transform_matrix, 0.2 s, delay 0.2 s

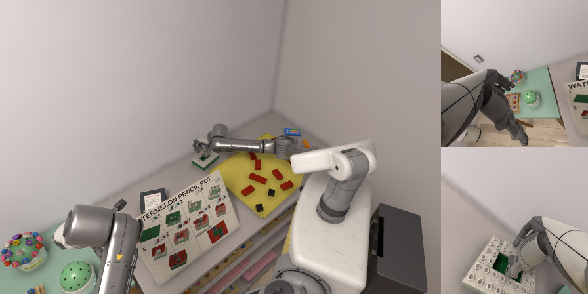R 716 -491 839, 6 9 -99, 97 -25 4, 13, tips 16 30 122, 18 70 124, 7 48 68, -11 46 61. L 606 296 1238, 0 0 -100, -100 0 0, 104, tips 9 10 133, 25 -112 135, 6 -113 135, -11 -113 131. Base. Camera 138 456 1913, 32 -66 -68, -91 -42 -1
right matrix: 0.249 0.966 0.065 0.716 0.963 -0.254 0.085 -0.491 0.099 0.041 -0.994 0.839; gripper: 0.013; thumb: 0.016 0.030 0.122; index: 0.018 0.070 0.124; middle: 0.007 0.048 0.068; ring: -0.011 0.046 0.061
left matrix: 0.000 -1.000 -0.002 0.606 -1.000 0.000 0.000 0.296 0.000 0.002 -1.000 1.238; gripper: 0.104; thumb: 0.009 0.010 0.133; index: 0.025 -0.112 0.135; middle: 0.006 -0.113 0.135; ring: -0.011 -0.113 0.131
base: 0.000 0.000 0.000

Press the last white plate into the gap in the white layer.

right matrix: 0.249 0.966 0.065 0.716 0.963 -0.254 0.085 -0.493 0.099 0.042 -0.994 0.839; gripper: 0.000; thumb: 0.017 0.040 0.119; index: 0.019 0.060 0.120; ring: -0.011 0.046 0.060
left matrix: 0.000 -1.000 -0.002 0.607 -1.000 0.000 -0.001 0.296 0.001 0.002 -1.000 1.238
